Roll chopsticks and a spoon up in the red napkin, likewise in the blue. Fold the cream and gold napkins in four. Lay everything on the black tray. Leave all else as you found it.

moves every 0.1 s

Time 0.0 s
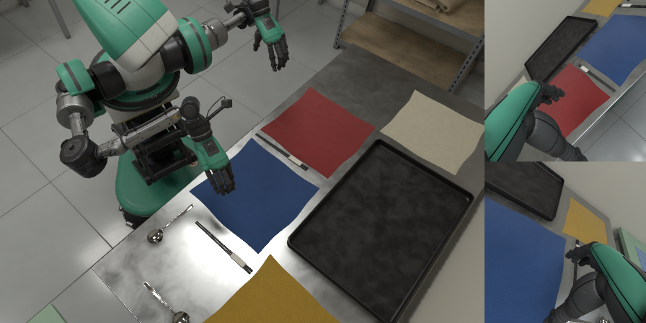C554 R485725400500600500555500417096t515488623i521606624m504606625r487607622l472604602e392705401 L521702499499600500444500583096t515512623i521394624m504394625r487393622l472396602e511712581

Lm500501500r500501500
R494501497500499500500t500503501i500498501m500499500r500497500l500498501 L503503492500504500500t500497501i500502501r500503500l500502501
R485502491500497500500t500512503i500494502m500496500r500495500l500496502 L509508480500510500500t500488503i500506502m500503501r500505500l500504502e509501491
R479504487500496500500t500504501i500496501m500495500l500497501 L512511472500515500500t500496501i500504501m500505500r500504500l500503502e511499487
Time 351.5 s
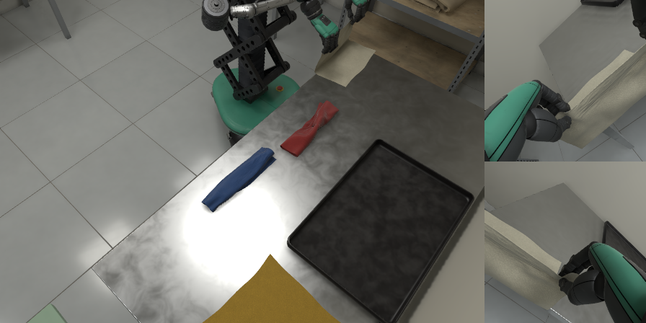C554 R582730548507600495580491441000t515548621i520557626m504555624r487551622l472552609e478684536 L613729590504600495434507575000t515451621i522443626m504447624r487451621l472449609e612708691

R497506500 L497507503e500498505
R499507500 L499508501
R502506497500501502500 L503507498501500501500
R506506494501501503500 L506507495503500502500
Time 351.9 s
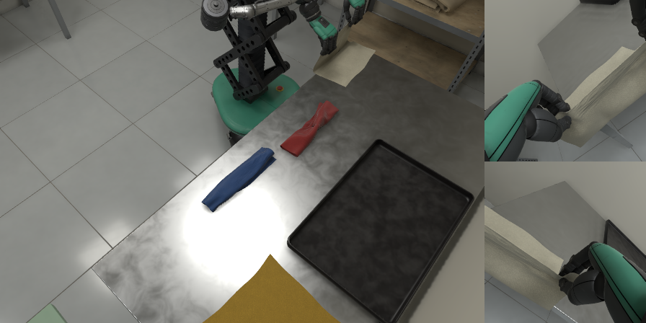C554 R582732548506600496580492440000t515548621i520557626m504555624r487551622l472552609e478684536 L613732591504600495434506575000t515451621i522443626m504447624r487451621l472449609e612708692

R511506489503500504500 L511505490504500503500
R515506486504500505500e517498497 L515505487505500504500
R516506485504500506500 L517506485506501505500
R516508484505500507500 L517508485506501506500
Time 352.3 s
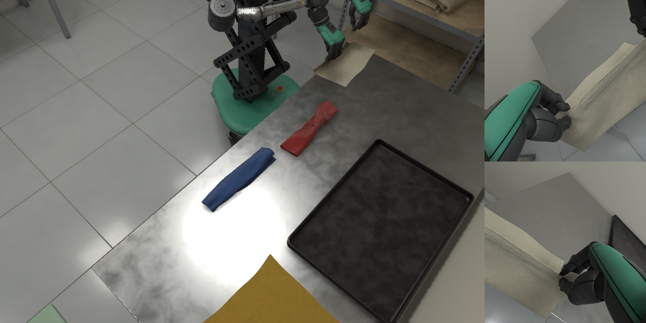C554 R587735544499600501580501440000t515548621i520557626m504555624r487551622l472552609e484684535 L618735586498600503434497575000t515451621i522443626m504447624r487451621l472449609e613708685

R517512484505500507500 L517511485506500506500
R517515485505500507500 L517515486506500505500
R515518486505500507500 L516518487506500505500
R513519488504500506500 L513519488506500505500
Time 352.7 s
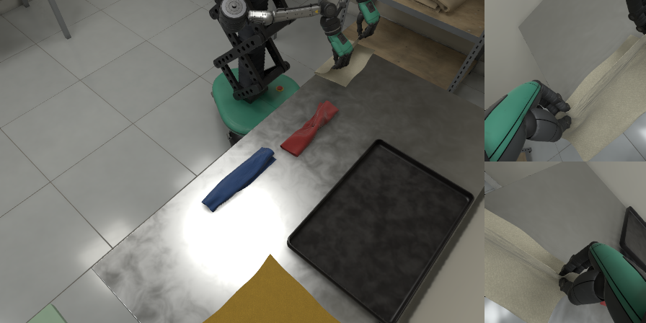C554 R594741538489599509579514441000t515548621i520557626m504555624r487551622l472552609e494686536 L624741581490599512435484574000t515451621i522443626m504446624r487451621l472449609e613707677

R510518490503500504500 L510517490505500504500
R507515493502500503500 L508515493503500503500
R505512495502500502500 L506513495502500502500
R504511496502500502500 L505511496502500501500
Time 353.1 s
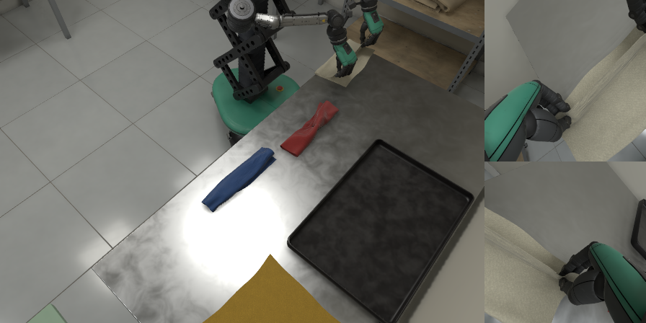C554 R597748535484598513579521442000t515548621i520557626m504555624r487551622l472552609e500688538 L628748578485597517435477573000t515451621i522443626m504446624r487451621l472449609e613707672

R503510497501500502500 L504510497501500501500
R502508497 L502509497501500501500
R501504498 L501506498
hold
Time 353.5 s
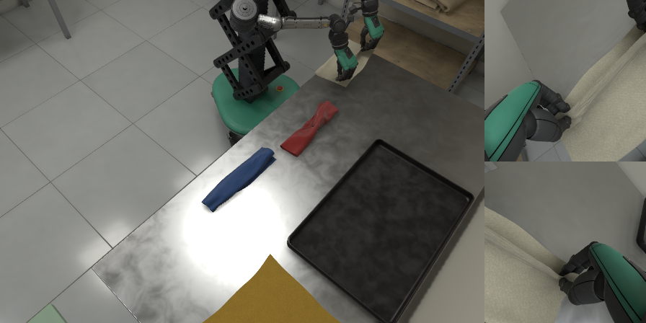C554 R598751534482597514578523442000t515548621i520557626m504555624r487551622l472552609e502688539 L629751577484597519436475572000t515451621i522443626m504446624r487451621l472449609e612707670

R500500500
hold
hold
R501500499t502510495i501487495m501496498r500501500l500502500 L501500500t503490495i499513495m500504498r500498500l500498500
R502500498t501497501i501495498m501500500r500506500l500506500 L502499499499500500500t501503501i499505498m500499500r500494500l499494500
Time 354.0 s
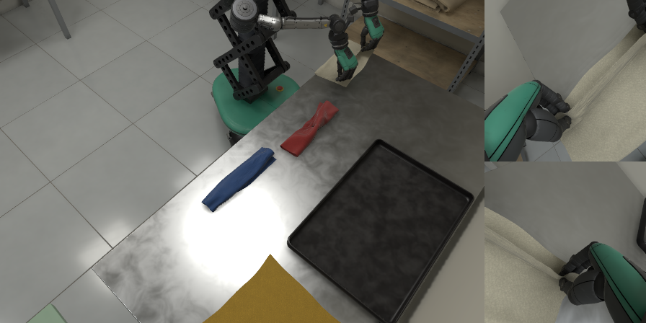C554 R598751534482597514578523442000t515548621i520557626m504555624r487551622l472553609e502689539 L629751576484597519436475572000t515451621i522443626m504446624r487450621l472448609e612707670

R502499498499500499500t500487504i501502500m500504501r500508500l501507500 L502499498499500499500t500514503i499498499m500494501r500491500l500492500
R503499498t499487504r500507500l501506500 L502500498499500499500i499500500m500496501r500494500
R504500498499500498500t500485502i500506500m500506500r500507500l500507500 L503500497498500498500t500517503i499495500m501493501r500492500l500492500
R505499497498500497500t500495500i500502500m500502500r500502500l500503500 L504499496497500498500t500507501i500497500m500497500r500497500l500496500
